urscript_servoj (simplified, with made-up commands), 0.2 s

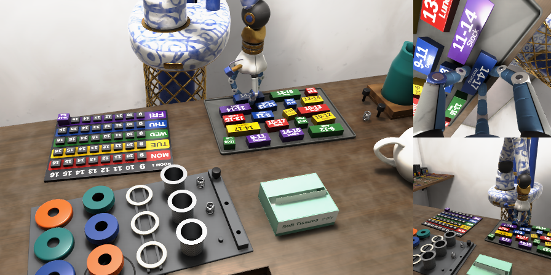R joints -42 33 7 127 -12 20 -136, 302 268 26, 1 0 -100, -97 -26 -1, 34, tips 0 -32 147, 22 9 147, -17 10 145. Torso joints 495. Base. Camera 1272 171 706, -75 -2 -66, -4 100 1
servoj([-0.7329, 0.5754, 0.1226, 2.2164, -0.2076, 0.3533, -2.3706])
rq_move(194)
set_thumb([0.000, -0.032, 0.147])
set_index([0.022, 0.009, 0.147])
set_middle([-0.017, 0.010, 0.145])
set_torso([0.495])
set_base([0.000, 0.000, 0.0000])

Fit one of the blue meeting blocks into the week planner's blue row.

servoj([-0.7052, 0.5274, 0.1416, 2.2164, -0.1950, 0.4026, -2.3766])
rq_move(199)
set_thumb([0.000, -0.026, 0.145])
set_index([0.023, 0.006, 0.146])
set_middle([-0.019, 0.007, 0.145])
